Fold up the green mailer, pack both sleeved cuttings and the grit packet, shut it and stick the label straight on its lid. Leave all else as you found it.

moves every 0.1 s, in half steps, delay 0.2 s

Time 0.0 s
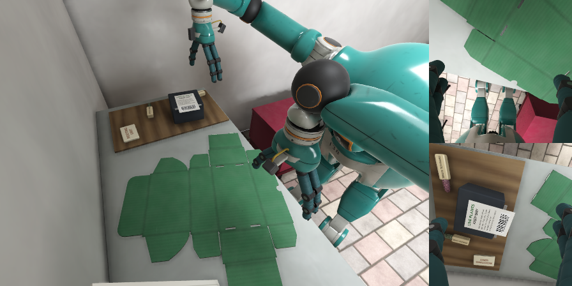C544 R489581424500600500560500420126t500425646i512574647m488574647e531549479 L533596316499600500440500580126t500575645i512426647m488426647e591556271

hold
B497500494
B490501480
B482502462
B475503448
B471504440
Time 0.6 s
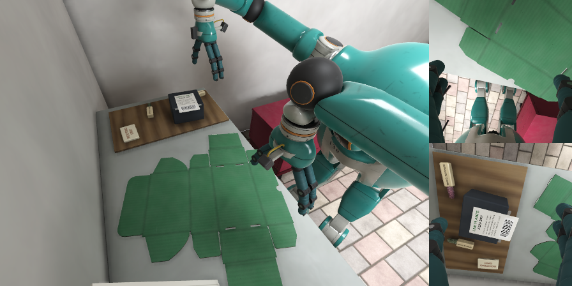C544 R492582430501600500557500418126t500425646i512574647m488574647e535549482 L532597320500600500443500582126t500575645i512426647m488426647e589556273

B472504441
B476503450
B484502465
B493501484
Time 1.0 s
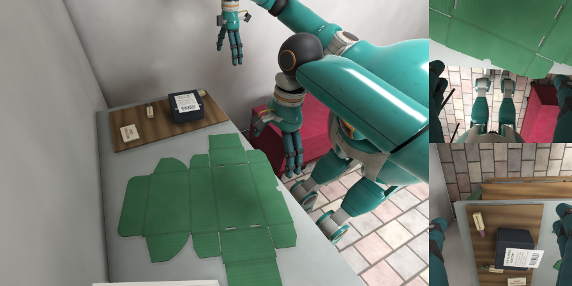C544 R513581460500600500542500409126t500425646i512574647m488574647e563549502 L535596344499600500458500591126t500575645i512426647m488426647e582556287

hold
hold
hold
hold
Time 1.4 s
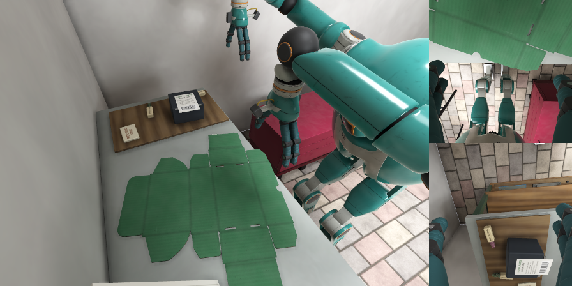C544 R519581466500600500538500407126t500425646i512574647m488574647e574549509 L535596350499600500462500592126t500575645i512426647m488426647e580556293

hold
hold
hold
Rt500507500i500493500m500493500 L503510456514506503500t500492500i500508500m500508500
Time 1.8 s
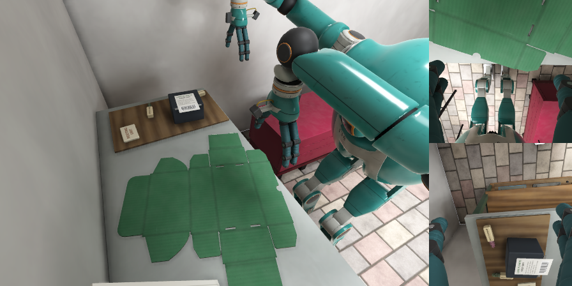C544 R519581466500600500538500407126t500425646i512574647m488574647e574549508 L535596350499600500462500592126t500575645i512426647m488426647e580556293

Rt500512500i500488500m500488500 L507520411531514508500t500488500i500512500m500512500
Rt500511500i500489500m500489500 L507526387539516510500t500488500i500511500m500511500
Rt500509499i500490499m500490499 L508526389539516508500t500491500i500511500m500511500
Rt500507500i500489500m500489500 L506526393537516508500t500493500i500511500m500511500
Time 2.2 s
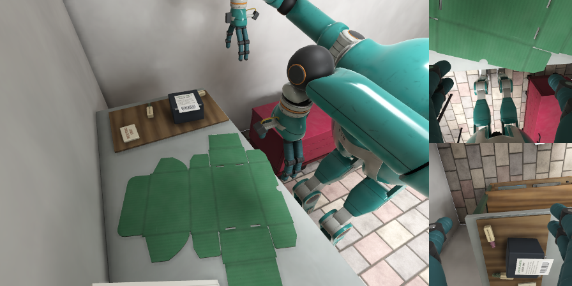C544 R519582466500600500538500407114t500434646i512565647m488565647e574549509 L536599338496599514468485594114t500566646i512435647m488435647e586560282

Rt500506500i500489500m500489500 L506528395535516510500t500494500i500511500m500511500
Rt500506500i500488500m500488500 L506534395533516508500t500494500i500511500m500511500
Rt500506500i500489500m500489500 L506542397533514508500t500494500i500511500m500511500
Rt500507500i500489500m500489500 L506550403528512506500t500493500i500511500m500511500
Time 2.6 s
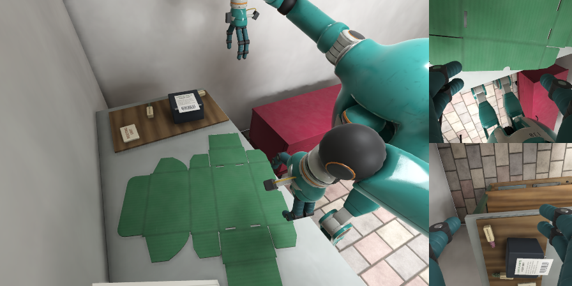C544 R519581466500600500538500407093t500442646i512552647m488552647e574549508 L537605316493591540481459589092t500557646i512448647m488448647e604572263

Rt500508500i500488500m500488500 L505554414522512507500t500492500i500511500m500511500
Rt500509500i500488500m500488500 L503536450512508505500t500491500i500512500m500512500
Rt500509500i500488500m500488500 L501514484504502502500t500491500i500512500m500512500
Rt500509500i500488500m500488500 L500500500t500491500i500512500m500512500
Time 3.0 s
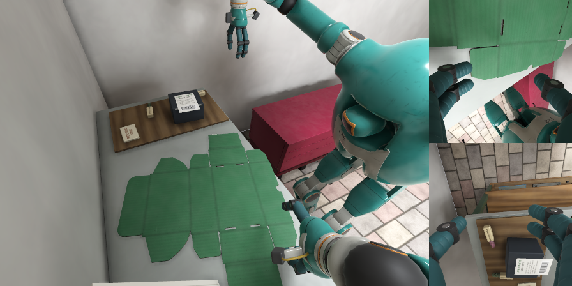C544 R519581466500600500538500407072t500450646i512539647m488539647e574549508 L538615296494581558491442581072t500549646i512460647m488460647e614581257

Rt500509500i500488500m500488500 Lt500492500i500512500m500512500
Rt500511500i500489500m500489500 Lt500489500i500511500m500511500
Rt500512500i500494500m500494500 Lt500488500i500506500m500506500
Rt500512500i500496500m500496500 Lt500487500i500505500m500505500
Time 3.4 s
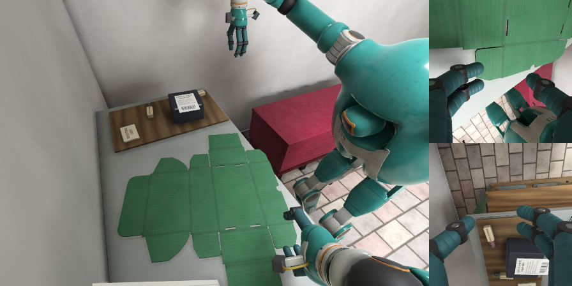C544 R519581466500600500538500407047t500461646i512526647m488526647e574549508 L538615296493581558491441580048t500539646i512474647m488474647e615582256

Rt500512500 Lt500490499i500501499m500501499
Rt500507498i500493498m500493498 Lt500492498i500508498m500508498
Rt500502500i500499500m500499500 Lt500497500i500501500m500501500
Rt500503500 Lt500496499i500503500m500503500
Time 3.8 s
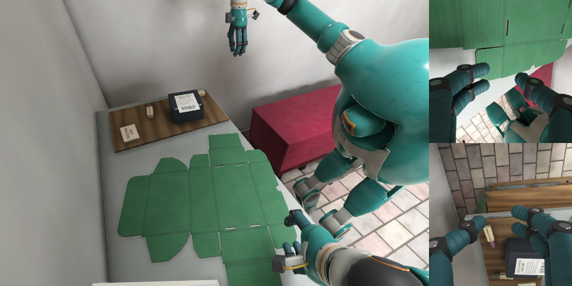C544 R519581466500600500538500407028t500475646i512520647m488520647e574549508 L538615296493581558491441581029t500525646i512479647m488479647e615582256

Lt500501501i500497501m500497501
R500502500500498500500 Lt500498500i500498500m500498500
R498504498498496500500t500501500i500501500m500501500
R498506498498494502500
R498506498498492502500
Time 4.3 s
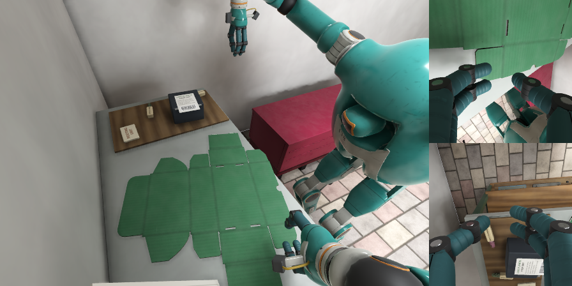C544 R519582466500600500538500408023t500479646i512519647m488519647e574549508 L538615296493581558491441581024t500523645i512481647m488481647e615582256

R498508498498488502500
R496510496498486502500e500510504
R494512494496486504500e500516506
R494514494496484504500
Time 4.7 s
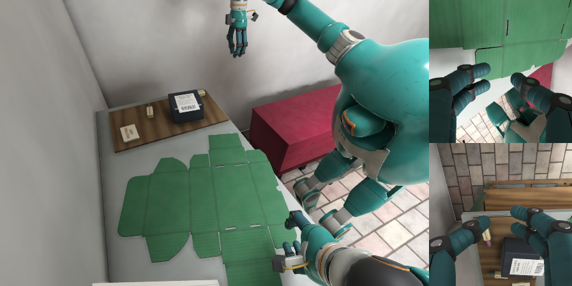C544 R518583465499600498544499410024t500479646i512520647m488520647e575550509 L538615296493581558491441581024t500521645i512480646m488480646e615582256

R494516494496482504500
R494518492494478504500e500512504
R493520490494476504500e500518506
R491522486494476506500e500518506
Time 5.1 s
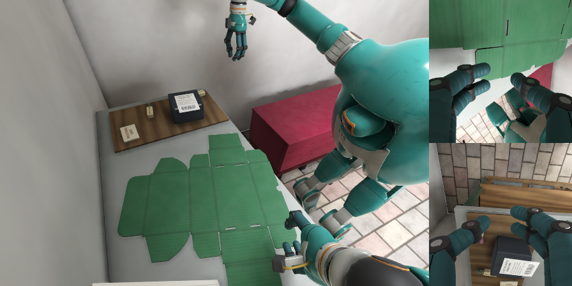C544 R517586464496600495554498416024t500479646i512520647m488520647e575552510 L538615296493581558491441581024t500521645i512480646m488480646e615582256

R491524484494474506500e498516504
R491524482492472506500e498518504
R491526481492470506500e498518504
R491528479492468508500e496522504
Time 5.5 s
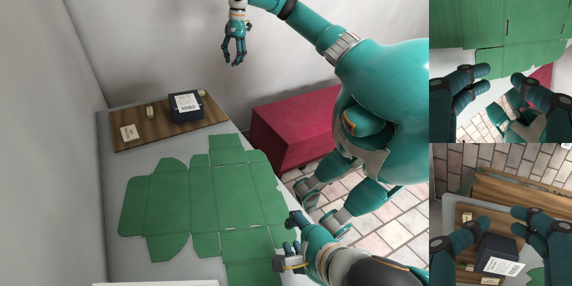C544 R515591461494599490569497428024t500479646i512520647m488520647e574555511 L538615296493581558491441581024t500521645i512480646m488480646e615582256

R490528475492466508500e492526502
R490528469491466511500e492522500
R490530463491464511500e492522500
R492530460491462511500e488526499
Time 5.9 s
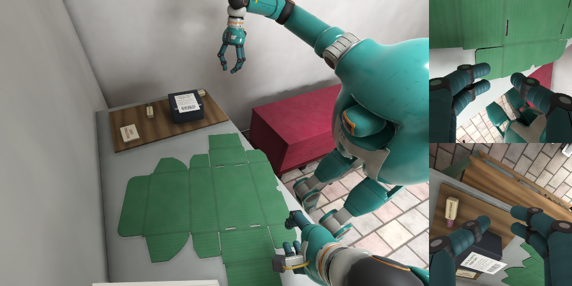C544 R513597456492598483584498447024t500479646i512520647m488520647e573560511 L538615296493581558491441581024t500521645i512480646m488480646e615582256

R493530456491460511500e484530497
R493528452491458513500e484524495
R495526446491458513500e482522493
R497526442491458515500e479524491
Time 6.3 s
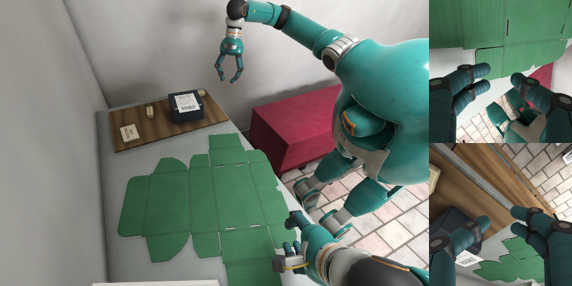C544 R511603447490596473596502472024t500479646i512520647m488520647e571565511 L538615296493581558491441581024t500521645i512480646m488480646e615582256

R498524440489456515500e477524489
R500524438491456515500e475528489
R502518434491456517500e471524486
R506518434491456517500e471516484
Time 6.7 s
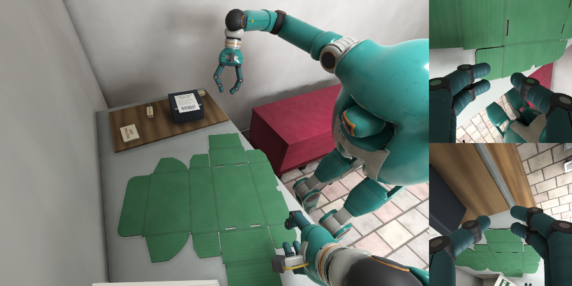C544 R510609434491593464599512504024t500479646i512520647m488520647e566569509 L538615296493581558491441581024t500521645i512480646m488480646e615583256

R508516433491456517500e473512482 Le500504500
R510514433491456519500e473512480
R512508431491456519500e471508478
R516508435491458519500e473506478
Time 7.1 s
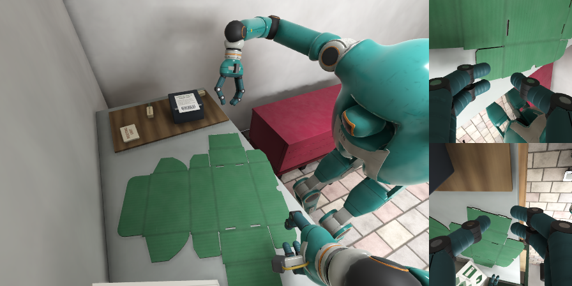C544 R511613420493589455590525535024t500479646i512520647m488520647e560573505 L538616296494581558491441581024t500521645i512480646m488480646e615583256

R518506435491458519500e473496476
R518506439493460518500e473496476
R521502443493462518500e475494475 Le498494500
R523504449495462518500e477494477
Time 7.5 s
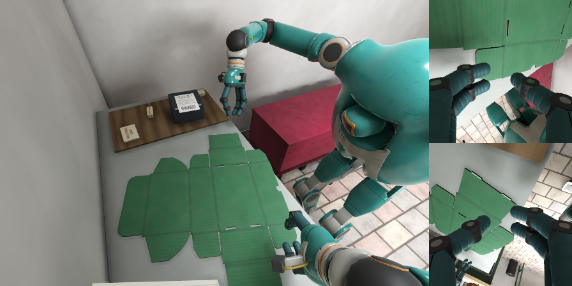C544 R515615405497585448570539560024t500479646i512520647m488520647e553574500 L538615296493581558491441581024t500521645i512480646m488480646e615583256

R521500451495464518500e479488479
R523504455495466516500e479492477
R522500459495468516500e483484481
R522502463495470516500e485486483
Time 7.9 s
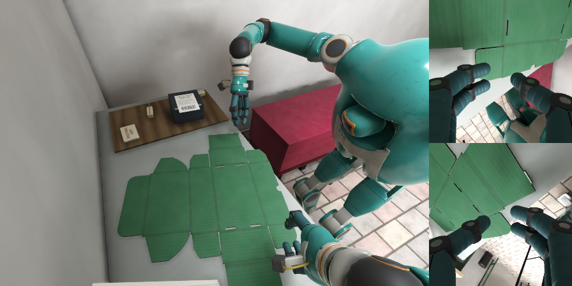C544 R519615393500583444544550575024t500479646i512520647m488520647e548573495 L538615296494581558491441581024t500521645i512480646m488480646e615582256

R520498467497472516500e485488483
R520502471497474512500e485490481
R517500475497478512500e489484485
R515498479499480512500e491482488
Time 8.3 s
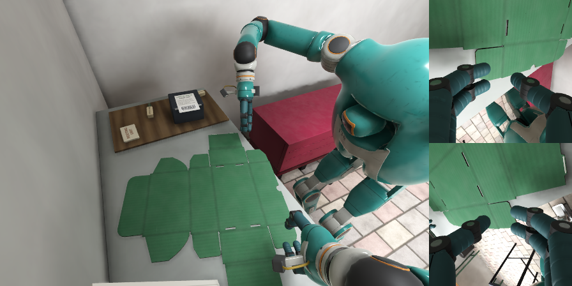C544 R524615385503582442520556580024t500479646i512520647m488520647e544570490 L538615296493581558491441581024t500521645i512480646m488480646e615582256

R515498483499482510500e491486484
R513502485498484508500e493490490
R509502487498488508500e496492494
R507498490498490506500e496494494
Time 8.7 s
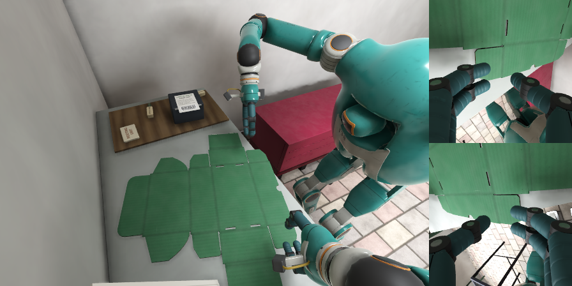C544 R527615380505581442502558581024t500479646i512520647m488520647e542567487 L538615296493581558492441581024t500521645i512480646m488480646e615582256

R508500492500492504500e496494496
R504500496500494502500
R502498498
hold
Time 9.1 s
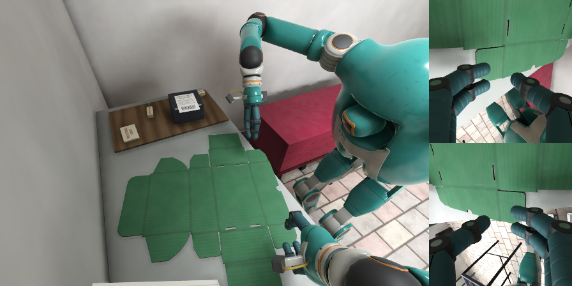C544 R529616378506581442493559581024t500479646i512520647m488520647e541565485 L538616296494581558491441580024t500521645i512480646m488480646e615582256

R500500500
hold
hold
R498526502500500502500 L502538498
R498550504 L502570496
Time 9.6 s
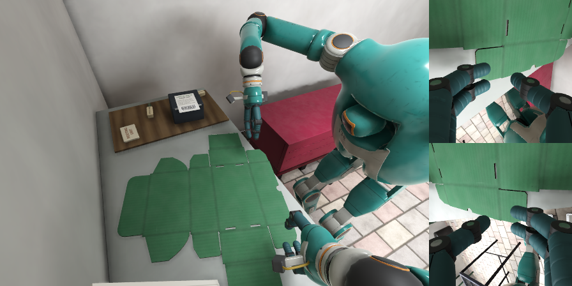C544 R530615377507581442492559581024t500479646i512520647m488520647e541565485 L538615296493581558491441581024t500521645i512480646m488480646e615582256

R498556504 L502568496
R498546504 L500542498
R498536502 L500520500
R500526500
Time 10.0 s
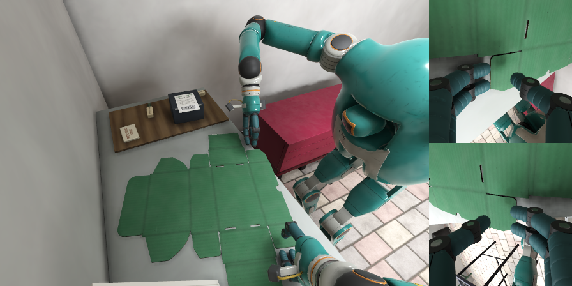C544 R529625378506581442491559581024t500479646i512520647m488520647e540568485 L538627295494581558491441580024t500521645i512480646m488480646e616587256

R500514500
R500506500 Li500497502m500497502
R500504500500500500500 Li500496502m500496502
Ri500503501m500503501
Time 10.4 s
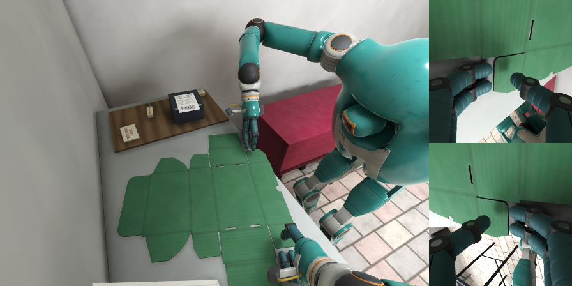C544 R529629378506581442491559580022t500479646i512518646m488518646e540571485 L538628295493581558492442581021t500521645i512483646m488482646e616588257

R500504498m500504501 L500506504i500495502m500495502
R501500490i500504501 L499500510
R505496482m500505502 L499494516i500494502m500494502
R505496478i500504501 L497494522
R503498480 L497496520
R501498488i500500501 L499498514
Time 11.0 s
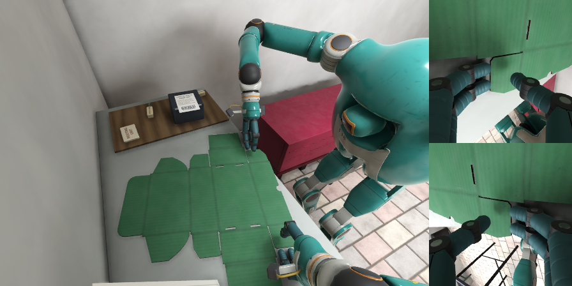C544 R529628377506581442491559581023t500479646i512519646m488519646e539571484 L538627296493581558491442581023t500521645i512481647m488480647e616587257

R501498490i500498500 L499498510i500501500m500501500
R502496492m500498500 L498496508i500504499m500504499
R502492492i500496499 L498492508i500505499m500506499
R502484492i500494499m500496499 L499484510i500507498m500507498
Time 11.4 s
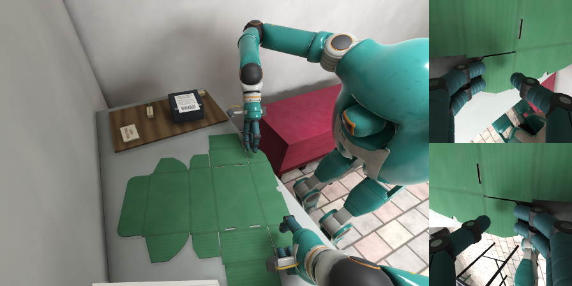C544 R530627375506582442491558581028t500479646i512524648m488524648e538572482 L538626298493582557491442581030t500521645i512474648m488474648e616587257

R501474490i500493498m500494499e498486494 L499474512i500508498m500509498
R503468482i500491498m500492499 L499468518i500510498m500510498
R504466474i500490497m500491498 L498466526i500510498m500511498
R506468464498500500500i500489497m500490498 L496470536502502500500i500511497m500512497
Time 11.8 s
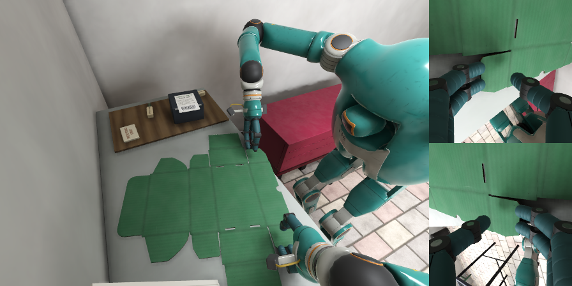C544 R530624374506582443491558581030t500479646i512526648m488526648e538570482 L538623299493582557491442581030t500521645i512474648m488474648e615586257

R505474454500500500500i500488497m500489498 L495478546500502500500i500511497m500511497
R507486448i500489497m500490498 L495490550500502498500m500508498
R507498448502500500500 L495498548498500498500i500502501m500502501
R505506452504500500500i500500501m500501502 L495504546498500498500i500498502m500498502
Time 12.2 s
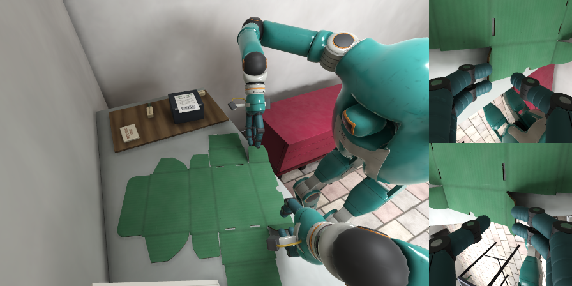C544 R530617369505583444491556582022t500479646i512518645m488518645e535568477 L537615305493582556492443582019t500521645i512485644m488485644e613583258

R505512454504500500500i500504502m500505503 L495510544496500498500i500495503m500495503
R506520460504500500500i500507503m500508504 L496518542496500498500i500492503m500492503
R504528466504500500500i500509504m500511504 L496526538496500500500i500490503m500490503
R502530468504502500500i500508503m500511504 L498532530496500500500i500489503m500489503
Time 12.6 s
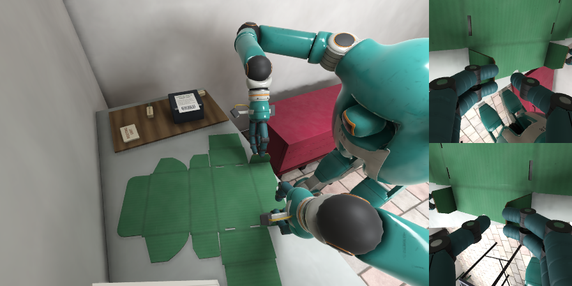C544 R532617359505584446491555583014t500479646i512510643m488510643e530570466 L536615314494584554491445583014t500521645i512489644m488489644e609583260

R502528470504502502500m500508502e490506465 L498528528496500500500i500493502m500493502
R503528476504500502500i500502500 L497528524496500498500i500495501m500495501e490502507
R503526484504500502500m500504501 L499526518496500498500i500497501
R502516492 L499516510m500499500
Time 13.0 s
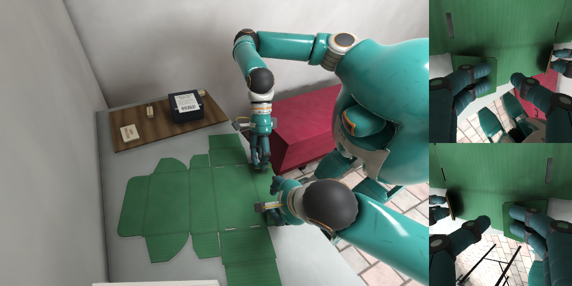C544 R532623352505586449491552585023t500479646i512519647m488520647e527573457 L535621321494585552491448585024t500521645i512480647m488480647e606585262

R500504500502500500500m500501500 L500504500498500500500m500502499
R497480516504500500500 L501478482496500500500i500500501m500503499
R496458534510500501500 L504458464490500499500i500501500
R495462548524500505500m500501500 L505460452476500499500
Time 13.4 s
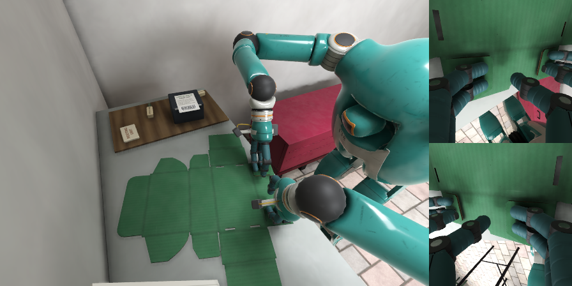C544 R533626350505587451491550586024t500479646i512520647m488522647e526573454 L535625323495587550491450586026t500521645i512477647m488477647e605585263

R495482552536500506500m500499500 L507480448462500498500i500502499
R496496542541500508500m500498499 L505496456458500498500i500502499
R498502528539502510500m500497499 L502504470460500500500
R499508512535502510500 L501508488464500502500
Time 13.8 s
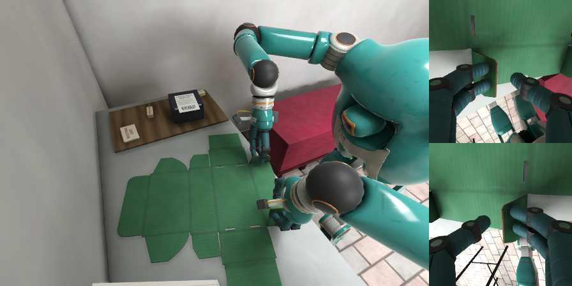C544 R532619359502594465490535593025t500479646i512520647m488523648e527566455 L536618314495594534490465593025t500521645i512478647m488480647e605577262

R500510502529502508500 L502510498472498504500
R502510498512500505500 L500510502
R500508498498500504500t500505500i500496500m500496500 L500508502500500504500t500496500i500505500m500504500
Ri500495500m500495500 Lm500505500
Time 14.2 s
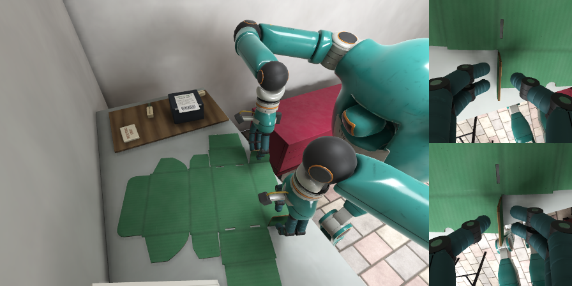C544 R531621364495599490489509599024t500479646i512520647m488520647e526562445 L537619309494599509490490599024t500521645i512479647m488480647e602573264

R500502500t500505500i500495500m500495500 L500502500t500495500i500505500
Rt500505500i500495500m500495500 Lt500495500i500506500m500505500
Rt500505500i500495500m500495500 Lt500496500i500506500m500505500
Rt500505500i500495500m500495500 Lt500496500i500506500m500505500
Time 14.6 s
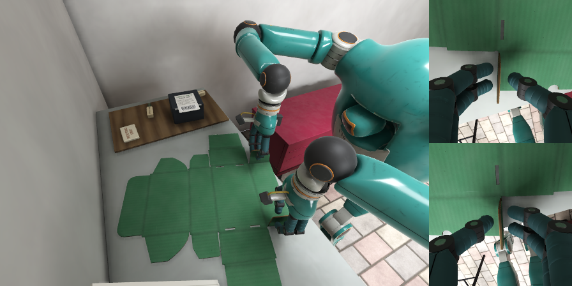C544 R531622364493599489489510599017t500483646i512516647m488517647e526563445 L537620309492599509490490599017t500518645i512483647m488483647e603574263

Rt500505500i500495500m500495500 Lt500496500i500506500m500505500
Rt500505500i500495500m500495500 Lt500496500i500506500m500505500
Rt500505500i500494500m500495500 Lt500496500i500506499m500505500
Rt500502500m500494500 Lt500495500m500505500
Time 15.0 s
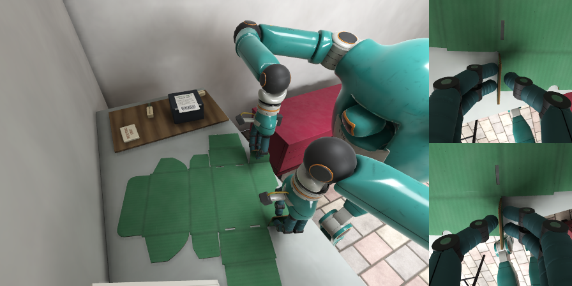C544 R531622364493599489489510599004t500489646i512511647m488511647e526563445 L537620309492599509490490599006t500512645i512490647m488489647e603574263

Rt500511494i500491496m500492496 Lt500495498i500505498m500504499
Rt500522487i500484491m500484491 Lt500484491i500514493m500512494
Rt500530479i500477486m500478486 Lt500474483i500522487m500520488
Rt500529481 Lt500472481i500524486m500522487
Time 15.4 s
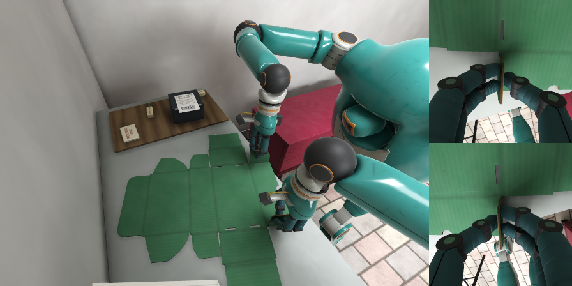C544 R531622364494599489489510599000t500491646i512507647m488508647e526563445 L537620309492599509490490599000t500510646i512493647m488493647e603574263

Ri500477487m500478488 Li500524486
Lt500473483i500524487
hold
hold
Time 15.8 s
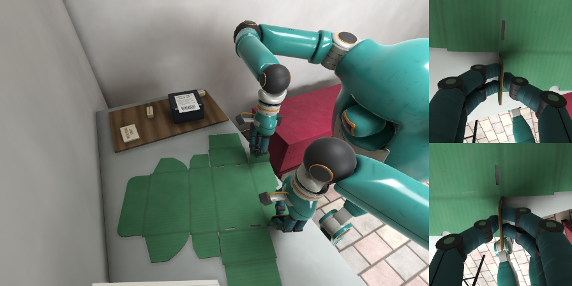C544 R531622364494599489489510599000t500493645i512507646m488507646e526563445 L537620309492599509490490599000t500508644i512494646m488494646e603574263

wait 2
R500500500498498500500 L500500502
R494500504498494500500 L504500506502496500500
R488500509500490500500 L509500512502490500500
R479500513500482500500 L515500521500480500500
R471500516500474500500 L518500529500474500500
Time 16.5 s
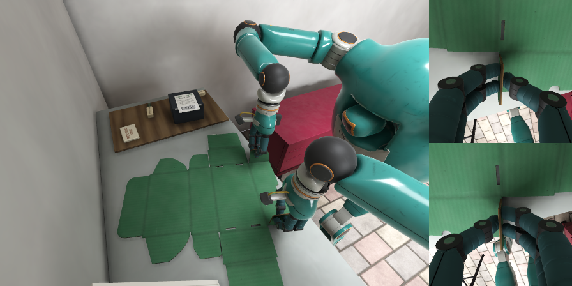C544 R530622364494599489486510598000t500493645i512507646m488507646e526563445 L537620310492599509488490599000t500508644i512494646m488494646e603574263

R467500516500470500500 L518500533500472500500
R467500516500470500500 L518500531500472500500
R473500512500478500500e503494514 L513500525500478500500
R482500507500486500500t500522488i500482491m500483492e502492508 L507500518502484500500t500479488i500519491m500517492
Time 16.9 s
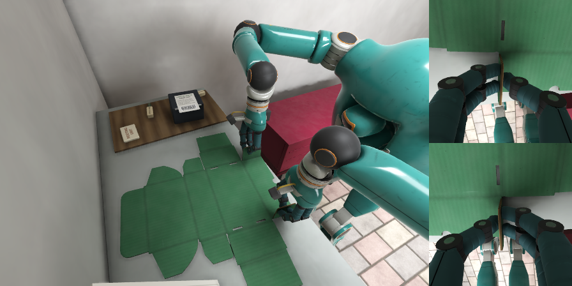C544 R524622368496599488468510594000t500493645i512507646m488507646e526564449 L541620316490599507469490595000t500508644i512494646m488494646e603574263

R492500502498492500500t500508497i500494498m500494498e500502504 L502500508t500493497i500507498m500506498
Rt500499500i500501500m500501500e500504502 Lt500501500i500499500m500499500
R500500500500500500500t500498500i500502500m500502500 Lt500502500i500498500m500498500
Rt500497499i500503499m500503499 Lt500503499i500497499m500497499
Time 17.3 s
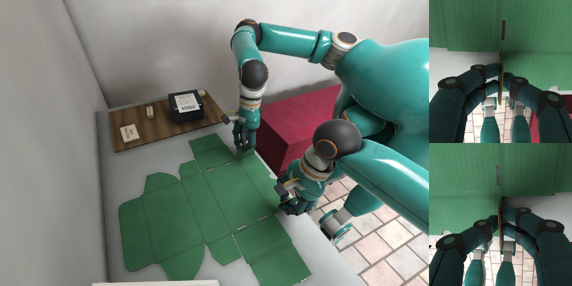C544 R521622369498599487459511591000t500492645i512507647m488508646e527563451 L542621319489599507460489591000t500508645i512493647m488493646e602574264

Rt500497499i500504499m500504499 Lt500503499i500496499m500496499
Rt500488500i500511500m500511500 Lt500511500i500488500m500489500
R500500500t500490501m500509501 Lt500509501
Rm500507501 Lt500507501
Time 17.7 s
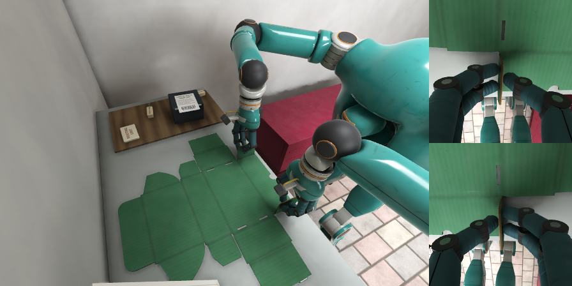C544 R521622369498599488459510591005t500489645i512511646m488511646e527563451 L542621319489599507460489591005t500512644i512490646m488490646e602574264

Rt500497500i500503500 Li500497500
Li500499500
Rm500501500
R498496500 L500496500
R492476500 L498476494
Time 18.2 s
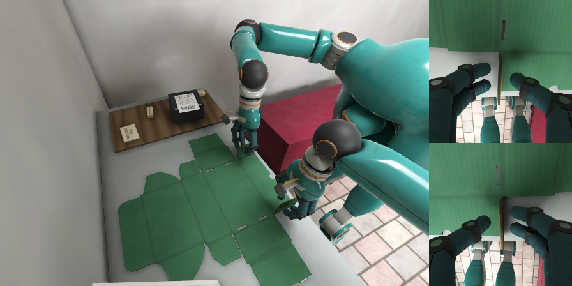C544 R521622369497599488459510591023t500479645i512520646m488519647e527563451 L542621319489599507460489591023t500520645i512480647m488481646e602574264

R482456503496500498500 L489456485504500500500
R458458504485498489500 L474460465518500503500
R432476506473498480500 L459478446534500506500
R412496503467500476500 L444498433541502508500
